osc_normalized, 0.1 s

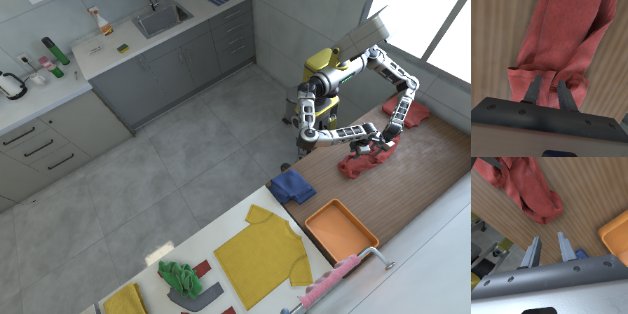R 396 -164 212, 0 0 -100, 86 -50 0, 34. L 417 48 47, -1 -17 -99, -100 1 0, 33. Base. Camera 647 -925 1345, -48 18 -86, 55 82 -14

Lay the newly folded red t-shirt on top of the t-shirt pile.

[0.000, 0.000, 0.000, 0.000, 0.000, 0.000, 0.38, -0.001, 0.000, -0.021, 0.000, 0.000, 0.000, 0.40, 0.000, 0.000, 0.000]
